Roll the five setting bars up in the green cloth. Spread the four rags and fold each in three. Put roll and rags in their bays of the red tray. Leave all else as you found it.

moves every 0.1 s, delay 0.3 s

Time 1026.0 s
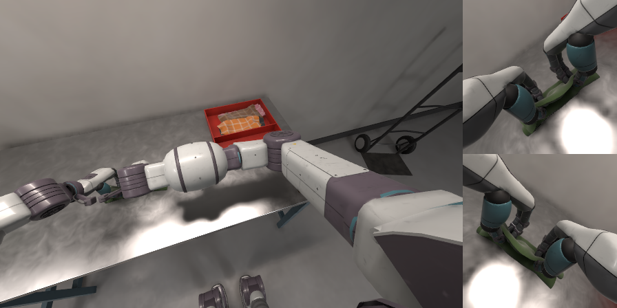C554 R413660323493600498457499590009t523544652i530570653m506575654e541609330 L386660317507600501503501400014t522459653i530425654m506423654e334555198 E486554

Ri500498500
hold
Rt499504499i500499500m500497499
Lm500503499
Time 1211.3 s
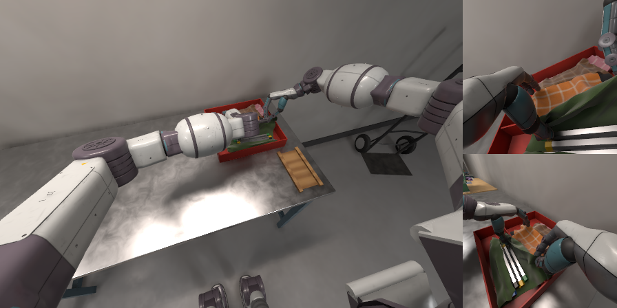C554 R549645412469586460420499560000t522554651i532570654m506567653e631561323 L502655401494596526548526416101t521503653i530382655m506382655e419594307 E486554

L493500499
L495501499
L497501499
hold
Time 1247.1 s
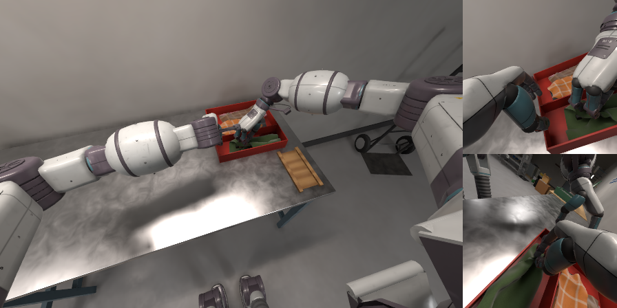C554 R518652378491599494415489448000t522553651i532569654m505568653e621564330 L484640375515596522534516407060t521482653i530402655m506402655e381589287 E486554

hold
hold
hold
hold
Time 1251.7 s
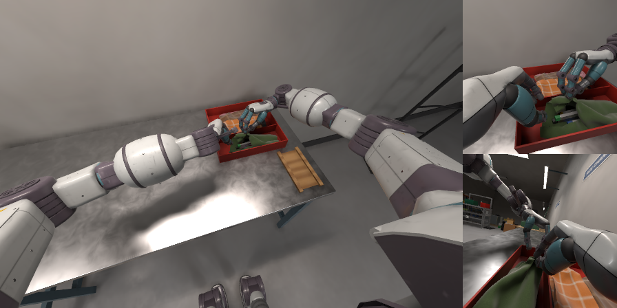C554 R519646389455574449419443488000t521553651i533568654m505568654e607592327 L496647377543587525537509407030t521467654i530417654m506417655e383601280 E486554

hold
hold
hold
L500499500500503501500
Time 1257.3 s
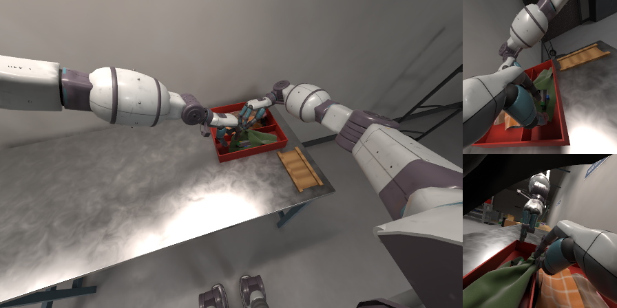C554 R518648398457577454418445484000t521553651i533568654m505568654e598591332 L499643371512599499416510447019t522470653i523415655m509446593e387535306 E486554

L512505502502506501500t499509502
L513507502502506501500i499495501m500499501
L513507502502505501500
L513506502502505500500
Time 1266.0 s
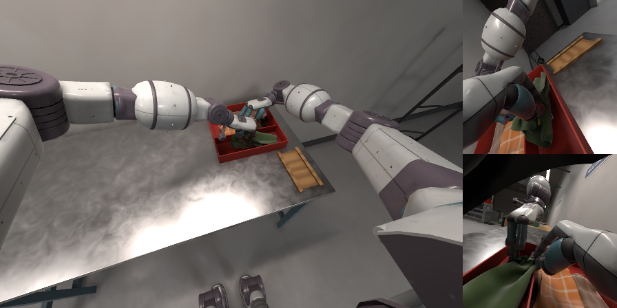C554 R518648397457577454418445484000t521553651i533568654m505568654e598591332 L518652379509599513405513473000t522447651i525429655m509444578e401552313 E486554

hold
R500500501 L500499501501500500500
R500500502 L500498502e500496501
R500499503 L500497503502500499500e500495501
R500499503 L500497503503500499500
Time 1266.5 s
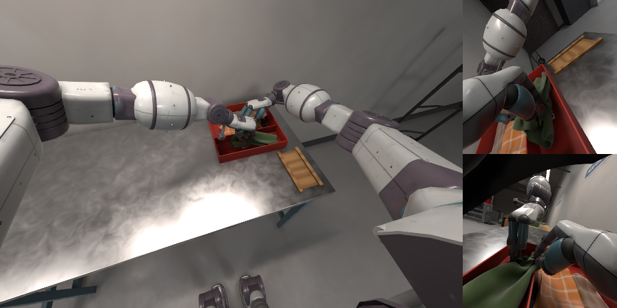C554 R518648397457577454418445484000t521553651i533568654m505568654e598591332 L517651379510599514405513473000t522447651i525429655m509444578e401552313 E486554

R500498504 L499496504503500499500
R500499504 L499496504503501500500
R500500504 L499497505503501500500
R500499504 L500497505503500499500
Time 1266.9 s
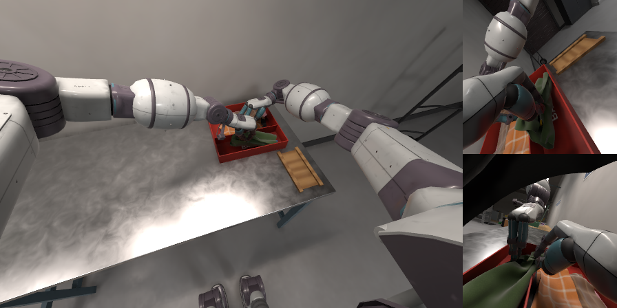C554 R518647398457577454418445484000t521553651i533568654m505568654e598590332 L518650381511598517405515473000t522447651i525429655m509444578e401550313 E486555

R500499504 L499499505503500499500
R500499504 L499501504
R500500504 L499503505502500500500
R499500504 L499505505503500500500
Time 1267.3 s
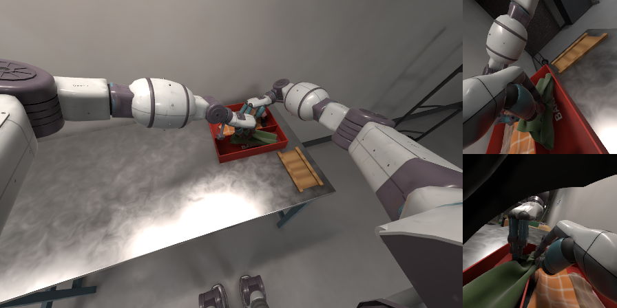C554 R518647400457577454418445484000t521553651i533568654m505568654e596590333 L517649383512597521405517474000t522447651i525429655m509444578e401549313 E486554

R499500505 L499505505503500499500
R500500505 L499505505503500499500
R500500504 L499506505
R500499503 L500505505502500500500
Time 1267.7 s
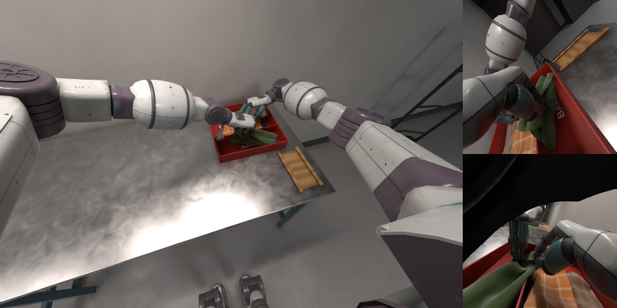C554 R518647402457577454418445484000t521553651i533568654m505568654e593590334 L517650385512596525405518475000t522447651i525429655m509444578e401550313 E486554

R500500503 L500505504502500500500
hold
L499502501
hold
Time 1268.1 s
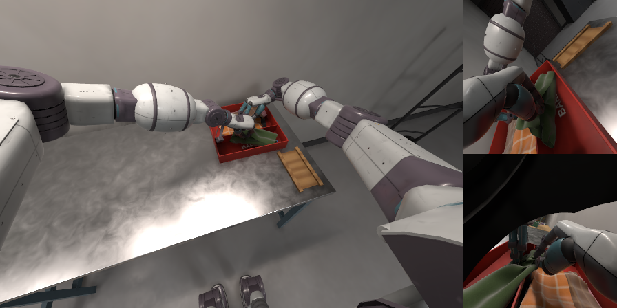C554 R518647403457577454418445484000t521553651i533568654m505568654e591590335 L517652387512595528405519476000t522447651i525429655m509444578e401552313 E486554

hold
hold
hold
hold
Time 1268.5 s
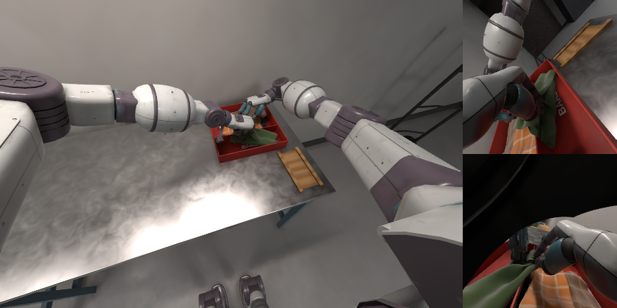C554 R518647403457577454418445484000t521553651i533568654m505568654e590590336 L516653388512595528405519476000t522447651i525429655m509444578e401553313 E486554

hold
hold
hold
hold
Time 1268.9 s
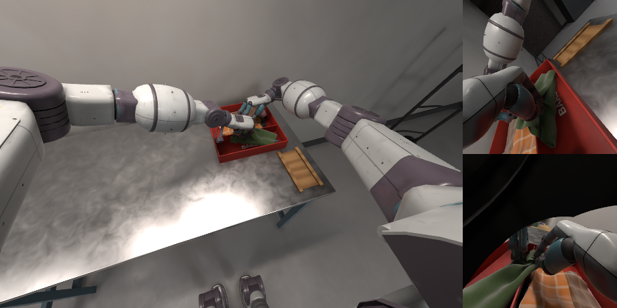C554 R518647403457577454418445484000t521553651i533568654m505568654e590589335 L516653388512595528405519476000t522447651i525429655m509444578e401553313 E486554

hold
hold
hold
hold
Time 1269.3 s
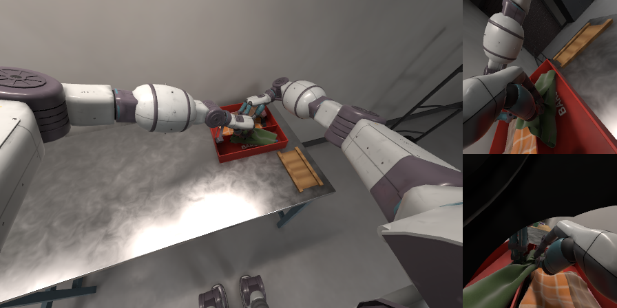C554 R518647403457577454418445484000t521553651i533568654m505568654e590589335 L516653388512595528405519476000t522447651i525429655m509444578e401553313 E486554

hold
hold
hold
Rt504525489
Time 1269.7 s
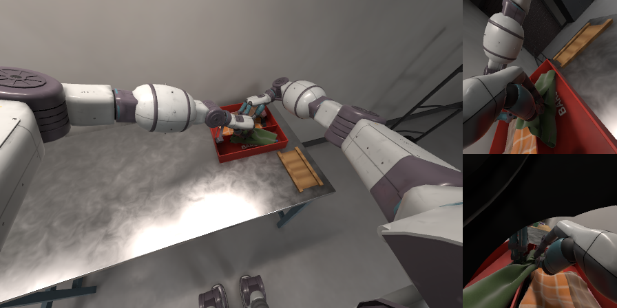C554 R518647403457577454418445484000t521553651i533568654m505568654e590589335 L516653388512595528405519476000t522447651i525429655m509444578e401553313 E486554

hold
hold
hold
hold
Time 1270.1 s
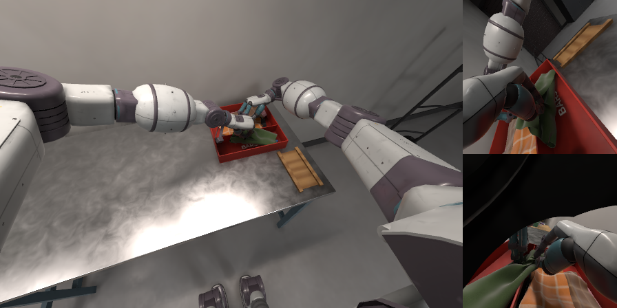C554 R518647403457577454418445484000t522553651i533568654m505568654e590589335 L516653388512595528405519476000t522447651i525429655m509444578e401553313 E486554

hold
hold
Re500493504
Re501488506
R500499501e501486506
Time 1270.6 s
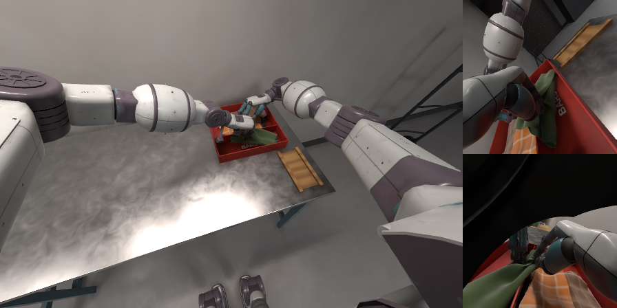C554 R518647403457577454418445484000t522553651i533568654m505568654e590589335 L516653388512595528405519476000t522447651i525429655m509444578e401553313 E486554

Re501488506
R500500500500500501500e501487506
Re500487506
R500500500500500500500e499487506
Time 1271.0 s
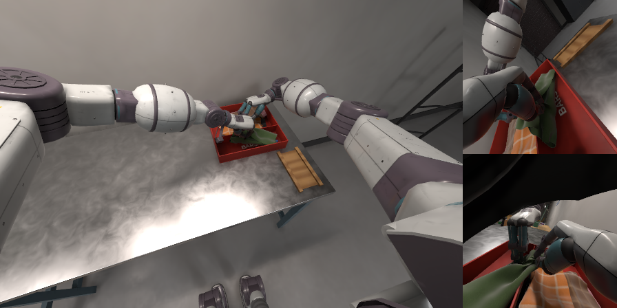C554 R518647404457577454418445484000t522553651i533568654m505568654e591586337 L516653388512595528405519476000t522447651i525429655m509444578e401553313 E486554

Re499487506
hold
hold
hold
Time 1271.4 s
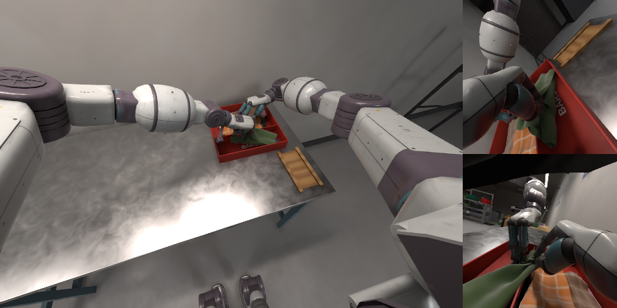C554 R518647403456577454419444484000t522553651i533568654m505568654e591580339 L516653388512595528405519476000t522447651i525429655m509444578e401553313 E486554

L500501502
L500502503500500501500
L500503504
L500503504500499502500
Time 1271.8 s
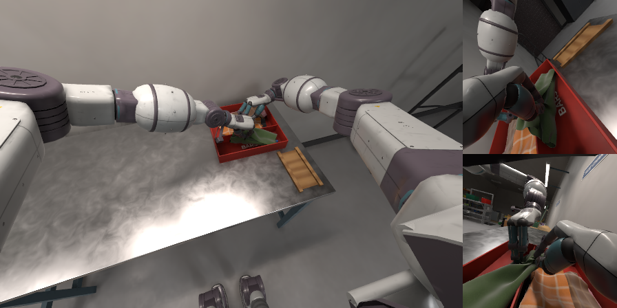C554 R518647403456577454419444484000t522553651i533568654m505568654e591578340 L516653388512595528405519476000t522447651i525429655m509444578e401553313 E486554

L499504504499499502500
L500502504
L499503502t502490497i502516494
Lt501491497i501514495
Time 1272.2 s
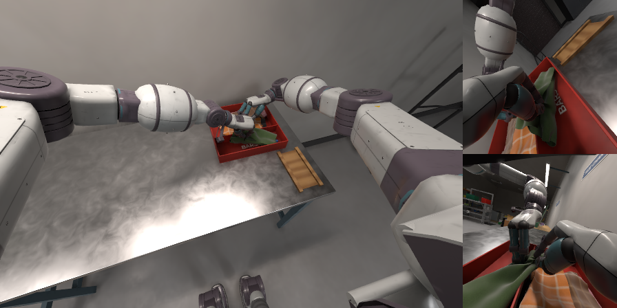C554 R518647403456577454418444484000t522553651i533568654m505568654e591578340 L517654389510595528405517476000t522448651i525430655m509444578e403553314 E486554

hold
hold
Lt502487495i503517493
Lt502490497i502514495
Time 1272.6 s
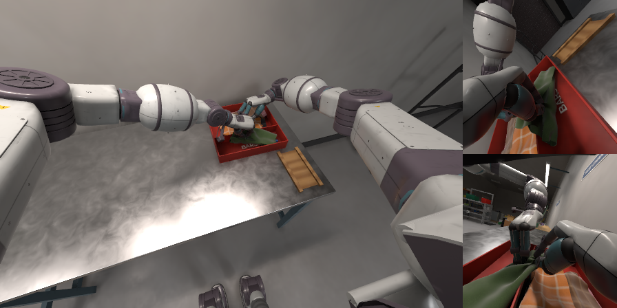C554 R518647403456577454419444484000t522553651i533568654m505568654e591578340 L516655390510596528405517475000t521449652i525431655m509444578e404553314 E486554

Lt502492497i502511496m500501502
R500500501 L499500500t501498500i501505499m500502505
L498500500t501506501i500496500m500503509
L498500500t500505501i499498500m500501508
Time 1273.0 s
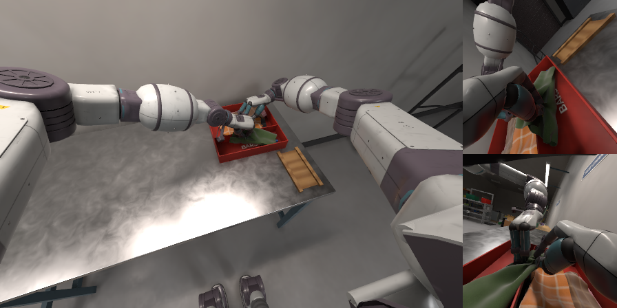C554 R518647403456577454419444484000t522553651i533568654m505568654e591578340 L516655390510596528405517475000t521450652i525432654m509444578e404553314 E486554

L498500500t501509501i499494500m500500508
L498500500t500505501i499497501m500499507
L498500500t500505500i499495500
L498500500t500501500i500499500
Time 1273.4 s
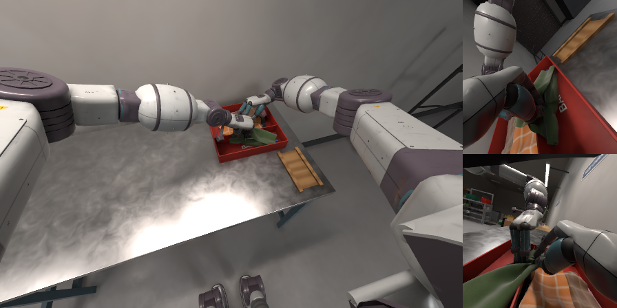C554 R518647404456577454419444484000t522553651i533568654m505568654e591578340 L516655390510596528405517475000t521454653i524429655m509447587e403553314 E486554

L498498500t500503500i500496500
L498497499t500501500i500499500
L498494499t500504500i499496500e499491501
L498493498t500501500i500499500e499490501
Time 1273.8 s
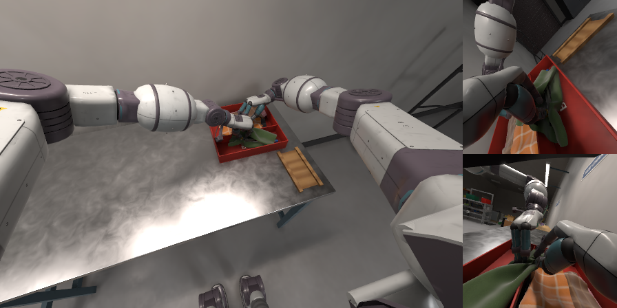C554 R518647404456577454419444484000t522553651i533568654m505568654e590578340 L515655390510596528405517475003t521459653i524425655m509446593e402554313 E486554

L498492498t500504500i499496500
L498493497t500505500i499494500
L497493497499499500500i499495500
L495493497498497500500e494494498
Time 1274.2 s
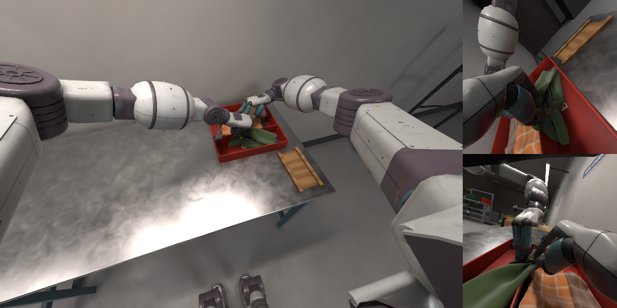C554 R518647403456577454419444484000t522553651i533568654m505568654e591578340 L514652389510596528405517475008t521462653i523422655m509446593e402551313 E486554

L493492496497494499500e490497495
L491493494496491498500t500501500e487499494
L490492494494488498500
L489494492493486497500
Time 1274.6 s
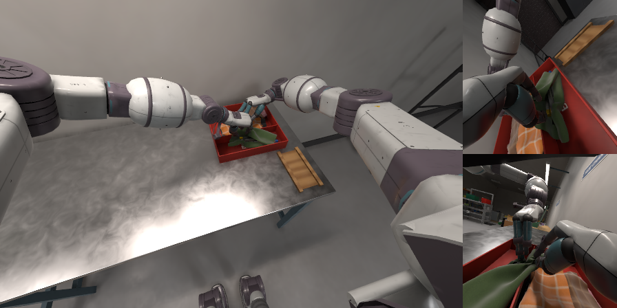C554 R518647403456577454419444484000t522553651i533568654m505568654e591578340 L512649388509596526405516472015t521466653i523417655m509446593e400548313 E486554

L488493493493485497500
L488494493493485497500
L489495494493486497500
L490495495493487498500
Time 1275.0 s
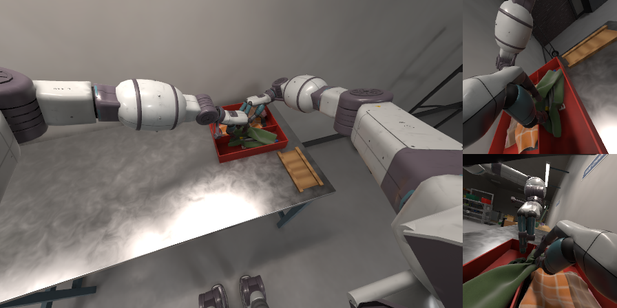C554 R518647403456577454419444484000t522553651i533568654m505568654e591578340 L508646384509598520413517454015t521467653i523417655m509446593e393549309 E486554

L492496495495489498500
L494497496496491499500
hold
L498499500499498500500
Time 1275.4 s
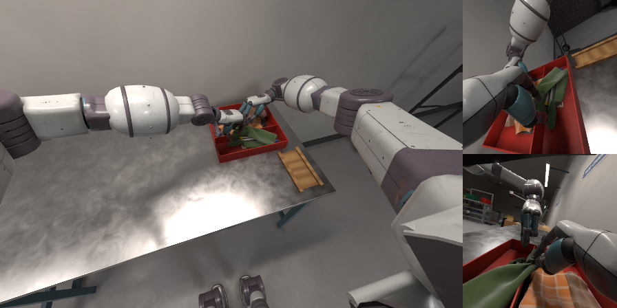C554 R518647403456577454418444484000t522553651i533568654m505568654e591578340 L504644382509599512423515438016t521467653i523417655m509446593e386556304 E486554

hold
hold
L504500501e503499502
L509500501501499499500t500504500i499496500e506502503
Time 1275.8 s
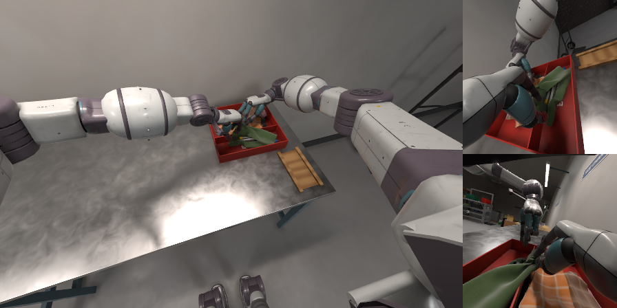C554 R518647403456577454419444484000t522553651i533568654m505568654e591578340 L502643380510599509429513431016t521467653i523417655m509446593e384558302 E486554

L513500502501498499500t500505500i499495500e507507503
L515501502501497499500e508512503
L517501502501497500500
L519500502501496499500
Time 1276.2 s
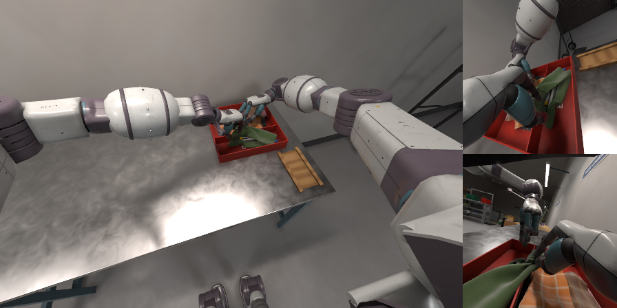C554 R518647404456577454419444484000t522553651i533568654m505568654e591578340 L504644381510599510429514431018t521469653i523415655m509446593e385559303 E486554

L520500502502496499500
L520502502502496499500
L520500503502496499500
L520501503501497499500
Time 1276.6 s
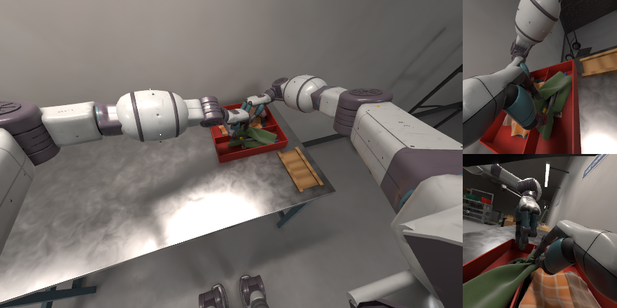C554 R518647404456577454419444484000t522553651i533568654m505568654e591578340 L512644382511599511433516427023t521472653i522412655m509446593e389563304 E486554

L519501502501497499500e515509505
L517501502
L514501502501498500500
L511502502
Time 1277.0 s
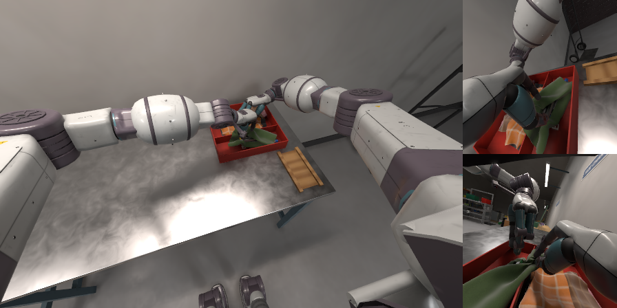C554 R518647403456577454418444484000t522553651i533568654m505568654e591578340 L520644383512598513437518424023t521472653i522412655m509446593e395570306 E486554

R500500500 L508504502
L507505503
L505508504
L504510505
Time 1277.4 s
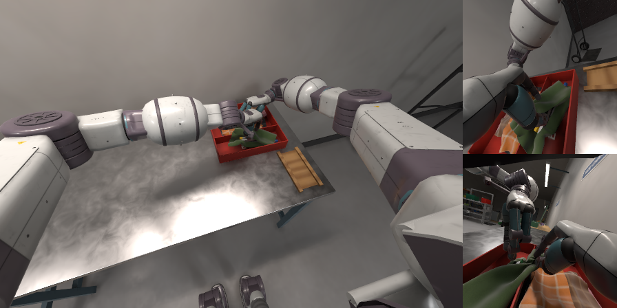C554 R518647404456577454419444484000t522553651i533568654m505568654e590579340 L526645384512598514439519423023t521472653i522412655m509446593e400573308 E486554

L503509505
L503507504501500499500
hold
hold
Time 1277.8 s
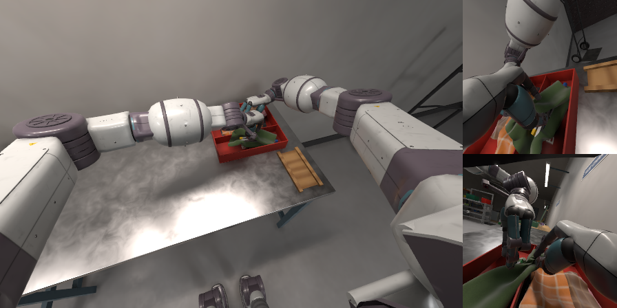C554 R518647404456577454419444484000t522553651i533568654m505568654e590579340 L528648386512598514439518423023t521472653i522412655m509446593e403575309 E486554

L500500500
hold
L500501500
L500502500499500501500
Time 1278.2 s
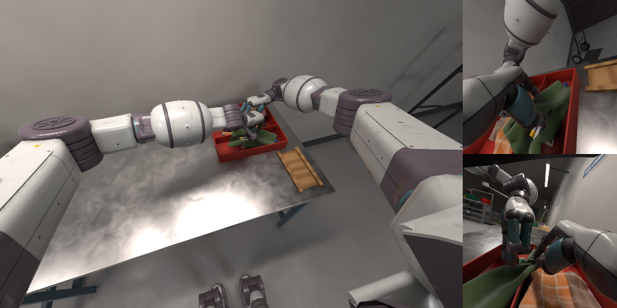C554 R518647404456577454419444484000t522553651i533568654m505568654e591579340 L528650387512598515439520423023t521472653i522412655m509446593e404577309 E486554

L501504501
L502505501499500501500
L502507501499500501500
L501508501499500501500
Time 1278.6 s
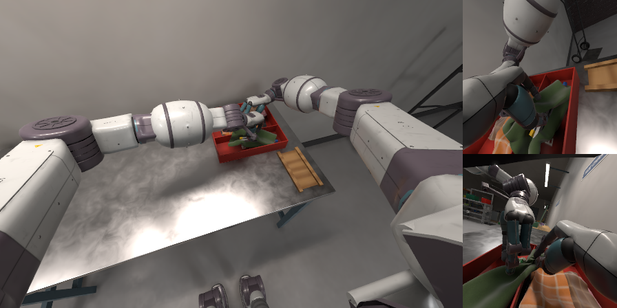C554 R518647404456577454419444484000t522553651i533568654m505568654e591579340 L528650387512598515439519423023t521472653i522412655m509446593e405577309 E486554

L501508501498500501500e505497504
L501507501
L501504501499500501500t500497500i500503500
Lt501496499i501504499m500500499
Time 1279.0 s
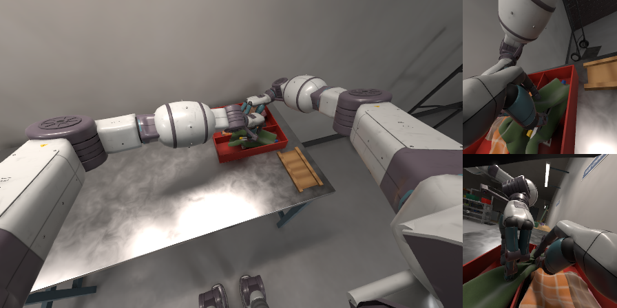C554 R518647404456577454419444484000t522553651i533568654m505568654e590578340 L529653387510599513439517423023t521472653i522412655m509446593e407577309 E486554

Lt501490498i501510498m500500497
L500500500t500498500i500503500m499500500
Lt500498500i500503500
L500500500501500500500t501487497i502513496m500500498
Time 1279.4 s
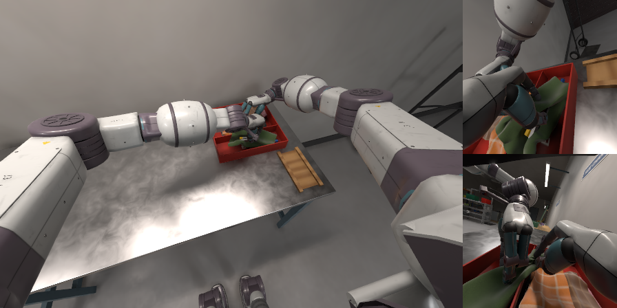C554 R518647403456577454419444484000t522553651i533568654m505568654e591578340 L529655387509599511439515422020t521470653i522414655m509446593e408576310 E486554

Lt503473492i505527491m500501496
Lt503471491i505527490
L500500500500500499500m500500496
Lt502481493i503517493m500500496
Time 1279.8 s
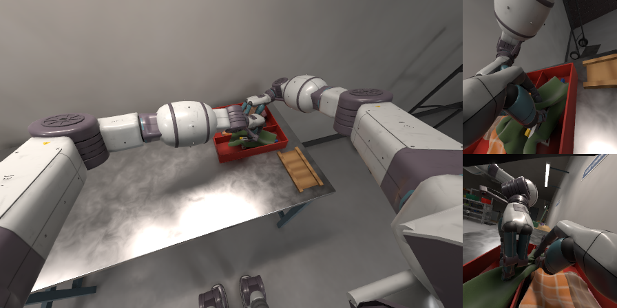C554 R518647403456577454419444484000t522553651i533568654m505568654e591578340 L529655387509599512439515423004t522460651i524426652m508446591e408576310 E486554

L499501499501500499500t501480492i502519492m500500496
Lt501480492i502520492m500500496
Lt502479492i503521492m500500496
L500499500501500499500t502478491i504522491m500500496
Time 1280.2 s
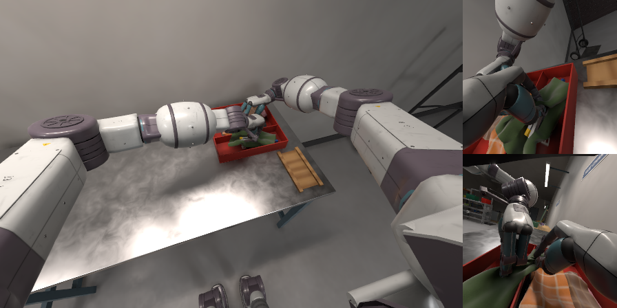C554 R518647403456577454419444484000t522553651i533568654m505568654e591578340 L529655387510599512439516422000t523452650i527432651m508446587e408577310 E486554

Lt502476491i503522490m500499497
L500501499502500499500i498522490
L500500500i502523489m500498498
L500501500501500499500t505475490i504524489
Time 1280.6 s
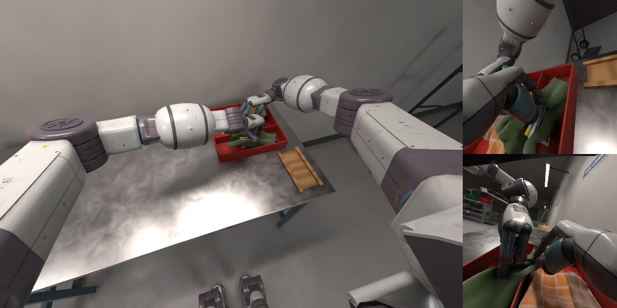C554 R518647403456577454419444484000t522553651i533568654m505568654e591578340 L529655387511598514439518423000t523452650i530434652m508446581e407578309 E486554

Li503524489
hold
Lt505474489i504525488
hold
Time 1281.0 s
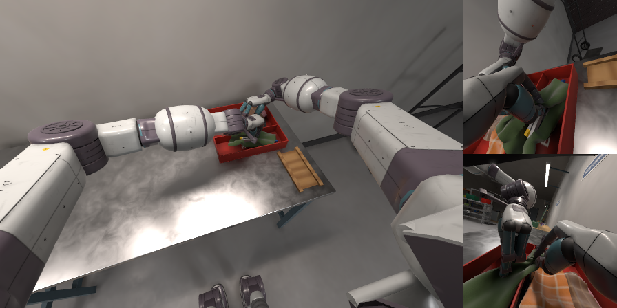C554 R518647403456577454419444484000t522553651i533568654m505568654e591578340 L529655387513598516439520423000t521452651i526433653m508444579e406580308 E486554

Li505525488
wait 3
R500500499 L500498500t505473489
R500499498 L500496500
R500499497 L500495500
R499499496e505504496 L500494500i505526488
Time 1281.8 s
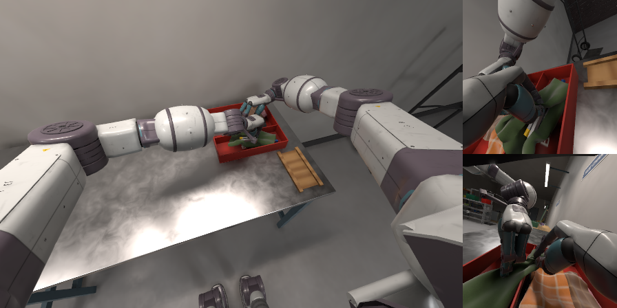C554 R518647403456577454419444484000t522553651i533568654m505568654e591578340 L529655387513598516439520423000t520452651i525434653m508444579e406580308 E486554

R499500496e506506495 L499494501
R500499497e506505496 L499493501
R500499497e505505497 L500496500t505472488
R500499498e504504497 L500496500i505526487
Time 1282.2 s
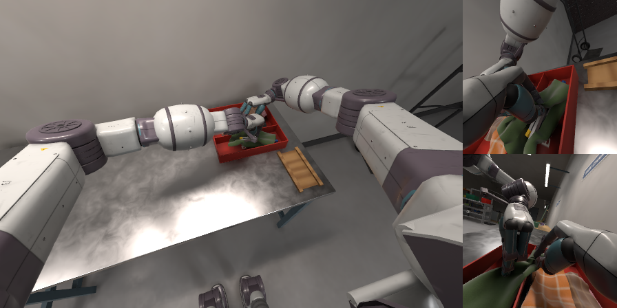C554 R518647403456577454418444484000t522553651i533568654m505568654e593579339 L529653387513598516439520423000t520452651i525433653m508444579e406579308 E486554

L500498500
hold
hold
hold
